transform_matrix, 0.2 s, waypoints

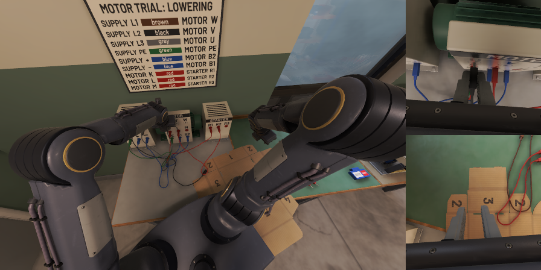R 220 -507 209, -4 -47 -88, -100 7 1, 24. L 556 -132 199, 43 -18 -89, -41 -91 -1, 11. Base. Head -31 52. Camera 36 -41 749, 53 -32 -78, -52 -85 0
right matrix: -0.059 -0.998 -0.037 0.220 -0.882 0.070 -0.466 -0.507 0.467 0.006 -0.884 0.209; gripper: 0.024
left matrix: 0.809 -0.405 0.425 0.556 -0.362 -0.914 -0.182 -0.132 0.463 -0.007 -0.887 0.199; gripper: 0.011
base: 0.000 0.000 0.000
head: -0.550 0.899

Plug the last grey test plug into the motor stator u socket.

right matrix: -0.059 -0.998 -0.038 0.220 -0.882 0.070 -0.465 -0.508 0.467 0.006 -0.884 0.209
left matrix: 0.802 -0.407 0.437 0.569 -0.359 -0.913 -0.191 -0.138 0.477 -0.003 -0.879 0.199; gripper: 0.000
base: 0.001 0.000 0.000
